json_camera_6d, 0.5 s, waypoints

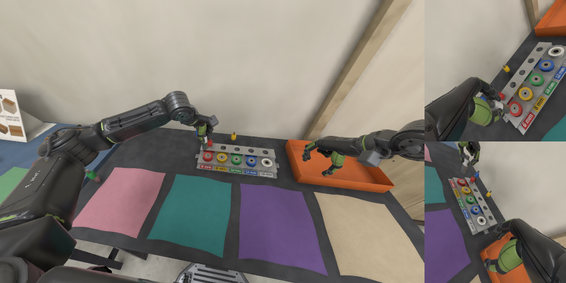R 345 76 470, 1 72 69, -41 -63 66, 52, tips 15 13 125, 24 80 126, 6 81 126, -10 40 66, -21 39 59. L -30 -13 588, 0 73 69, -49 60 -64, 16, tips 15 -32 124, 23 -60 125, 5 -66 125, -10 -43 56, -22 -42 51. Base. Head 9 43. Camera 1397, 0 -72 -69
{"right": {"position": [0.345, 0.076, 0.470], "rotation": [-0.910, 0.291, -0.295, -0.414, -0.628, 0.659], "gripper": 0.052, "thumb": [0.015, 0.013, 0.125], "index": [0.024, 0.080, 0.126], "middle": [0.006, 0.081, 0.126], "ring": [-0.010, 0.040, 0.066], "little": [-0.021, 0.039, 0.059]}, "left": {"position": [-0.030, -0.013, 0.588], "rotation": [0.873, 0.338, -0.352, -0.488, 0.599, -0.635], "gripper": 0.016, "thumb": [0.015, -0.032, 0.124], "index": [0.023, -0.060, 0.125], "middle": [0.005, -0.066, 0.125], "ring": [-0.010, -0.043, 0.056], "little": [-0.022, -0.042, 0.051]}, "base": [0.000, 0.000, 0.000], "head": [0.150, 0.758]}

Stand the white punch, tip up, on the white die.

{"right": {"position": [0.346, 0.077, 0.470], "rotation": [-0.910, 0.291, -0.295, -0.414, -0.628, 0.659], "gripper": 0.052, "thumb": [0.015, 0.013, 0.125], "index": [0.024, 0.080, 0.126], "middle": [0.006, 0.080, 0.126], "ring": [-0.010, 0.041, 0.065], "little": [-0.022, 0.039, 0.059]}, "left": {"position": [0.174, -0.009, 0.583], "rotation": [0.680, 0.535, -0.501, -0.732, 0.455, -0.507], "gripper": 0.001, "thumb": [0.017, -0.051, 0.118], "index": [0.022, -0.052, 0.122], "middle": [0.005, -0.055, 0.121], "ring": [-0.010, -0.044, 0.056], "little": [-0.021, -0.041, 0.052]}, "base": [0.000, 0.000, 0.000], "head": [0.151, 0.758]}
